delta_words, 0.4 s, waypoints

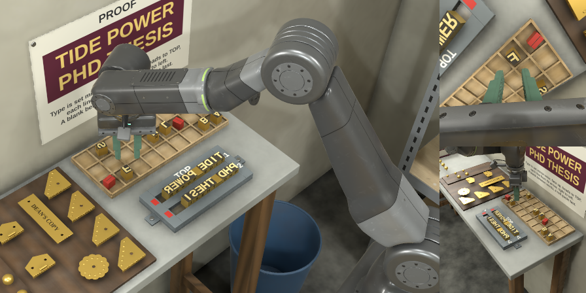R -101 1089 1034, 0 100 3, -99 0 -13, 27. Camera 1149, 6 71 70, 100 -8 0

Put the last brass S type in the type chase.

R left 55 down 7 away 38 tipaway 1 ccw 24 tipleft 1
